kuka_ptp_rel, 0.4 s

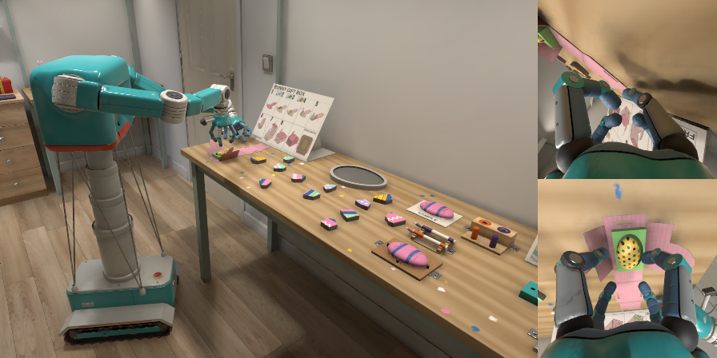R joints 81 7 -64 55 74 -85 -13, 517 48 83, 3 10 -99, 28 95 11, 60, tips 0 -41 123, 33 0 122, 0 33 122, -33 0 122. L joints 42 34 -26 62 -92 57 121, 623 222 21, 39 -68 -62, -31 54 -78, 6, tips 0 0 123, 19 0 91, 0 -20 91, -19 0 90. Torso joints 433. Base. Camera 514 -1501 615, 12 90 -42, 99 -13 1

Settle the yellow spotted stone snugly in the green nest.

R: PTP_REL {A1 0.98, A2 -5.49, A3 -1.84, A4 -8.93, A5 -0.99, A6 0.24, A7 -4.51}
R: GRIP(62.3)
R: SET_thumb({thumb_x 0.0, thumb_y 2.5, thumb_z 0.5})
R: SET_index({index_x 2.0, index_y 0.0, index_z 0.1})
R: SET_middle({middle_x 0.0, middle_y 2.0, middle_z 0.1})
R: SET_ring({ring_x -1.2, ring_y 0.0, ring_z 0.1})
L: PTP_REL {A1 -0.04, A2 0.06, A3 0.05, A4 0.03, A5 0.07, A6 0.04, A7 -0.04}
